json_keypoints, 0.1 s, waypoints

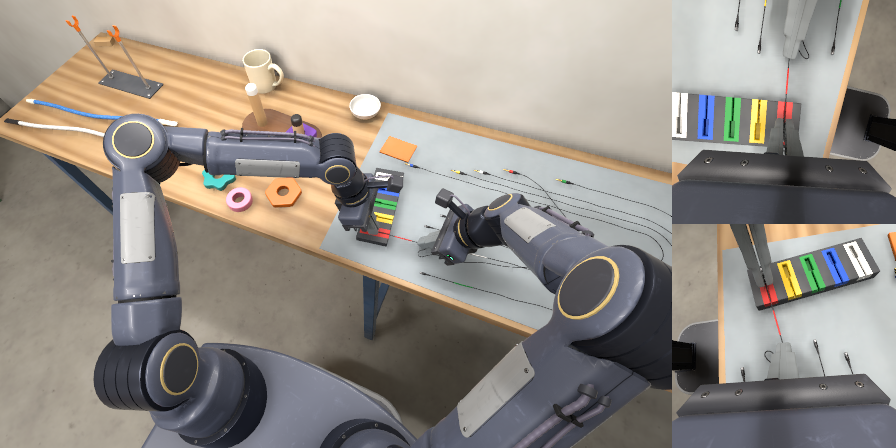R 502 -103 17, 4 56 -83, 100 -7 0, 0. L 487 11 32, 4 -31 -95, -99 -14 0, 2. Camera 109 -124 744, 43 26 -86, 41 -91 -7
{"right": {"points": [497.1, -169.9, 117.0, 491.6, -102.4, 17.4, 511.5, -103.7, 17.5]}, "left": {"points": [482.0, 48.0, 146.0, 476.2, 9.6, 31.9, 498.1, 12.7, 31.9]}}

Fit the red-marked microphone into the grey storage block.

{"right": {"points": [497.5, -169.9, 117.1, 491.5, -102.3, 17.6, 511.4, -103.5, 17.6]}, "left": {"points": [481.8, 47.0, 146.6, 469.3, 8.8, 32.1, 505.1, 13.9, 32.2]}}
